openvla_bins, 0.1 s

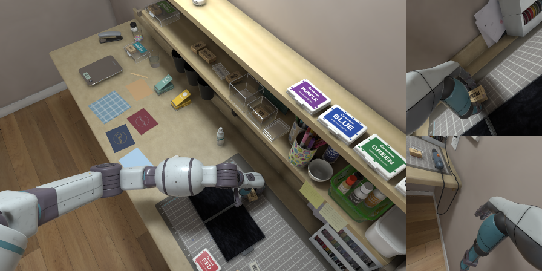R -214 810 783, 2 56 83, 98 14 -12, 119, tips 21 -14 152, 30 130 154, 6 130 155. L 202 245 1218, 2 55 83, -92 34 -20, 32, tips 22 -32 153, 30 -84 154, 6 -86 154. Camera 1173, -2 -56 -83

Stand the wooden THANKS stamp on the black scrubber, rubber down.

128 128 128 128 128 128 255 128 128 128 128 128 128 128 128 128 128 128 128 128 128 128 36 128 128 128 128 128 128 128 128 128
